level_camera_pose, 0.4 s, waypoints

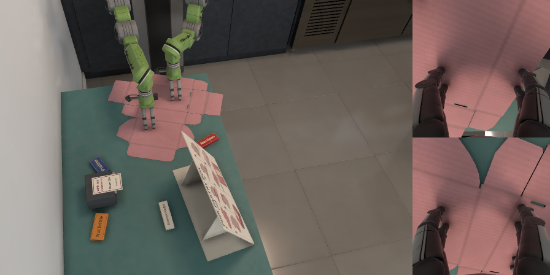R -215 1412 1180, 0 100 0, -18 0 98, 126, tips 18 -74 147, 18 74 147, -18 75 147, -18 -73 147. L -100 1413 1364, 1 100 0, -17 0 99, 126, tips 19 75 146, 18 -74 147, -18 -74 147, -18 75 146. Base. Camera 1428, 3 80 60, 100 -4 0
R446853545500600500482500598126t500500500i500500500m500500500r500500500 L475853591501600500483500599126t500500500i500500500m500500500r500500500 B500500500

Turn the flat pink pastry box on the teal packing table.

R443854538500600500478500597126t501500500i500497501m500497501 L470854586501600500478500598118t501497501i500502500m500502501r500499501
